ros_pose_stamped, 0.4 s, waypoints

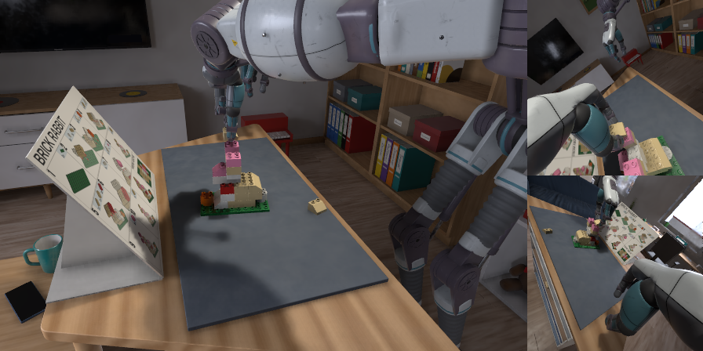R 510 -437 180, 0 0 -100, 85 52 0, 25, tips 21 27 153, 22 89 155, 9 54 92. L 687 -89 189, 0 -4 -100, 9 99 -4, 13, tips 21 -34 153, 23 -80 155, 9 -56 78. Camera 864 662 471, -29 -84 -47, -95 32 1
right_pose: {position: {x: 0.5100, y: -0.4366, z: 0.1796}, orientation: {x: -0.488, y: -0.873, z: -0.001, w: 0.001}}
right_gripper: {position: 0.0247}
right_thumb: {thumb_x: 0.0209, thumb_y: 0.0268, thumb_z: 0.1528}
right_index: {index_x: 0.0220, index_y: 0.0894, index_z: 0.1546}
right_middle: {middle_x: 0.0087, middle_y: 0.0544, middle_z: 0.0924}
left_pose: {position: {x: 0.6871, y: -0.0886, z: 0.1887}, orientation: {x: -0.047, y: -0.999, z: 0.018, w: 0.000}}
left_gripper: {position: 0.0133}
left_thumb: {thumb_x: 0.0212, thumb_y: -0.0343, thumb_z: 0.1529}
left_index: {index_x: 0.0231, index_y: -0.0801, index_z: 0.1547}
left_middle: {middle_x: 0.0090, middle_y: -0.0561, middle_z: 0.0782}

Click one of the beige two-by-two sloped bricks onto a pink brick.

right_pose: {position: {x: 0.5105, y: -0.4359, z: 0.1796}, orientation: {x: -0.485, y: -0.874, z: 0.000, w: 0.001}}
right_gripper: {position: 0.0243}
right_thumb: {thumb_x: 0.0210, thumb_y: 0.0268, thumb_z: 0.1528}
right_index: {index_x: 0.0219, index_y: 0.0889, index_z: 0.1545}
right_middle: {middle_x: 0.0086, middle_y: 0.0550, middle_z: 0.0919}
left_pose: {position: {x: 0.6861, y: -0.0853, z: 0.1863}, orientation: {x: -0.083, y: -0.996, z: 0.018, w: 0.005}}
left_gripper: {position: 0.0000}
left_thumb: {thumb_x: 0.0235, thumb_y: -0.0547, thumb_z: 0.1470}
left_index: {index_x: 0.0262, index_y: -0.0598, index_z: 0.1485}
left_middle: {middle_x: 0.0090, middle_y: -0.0554, middle_z: 0.0789}
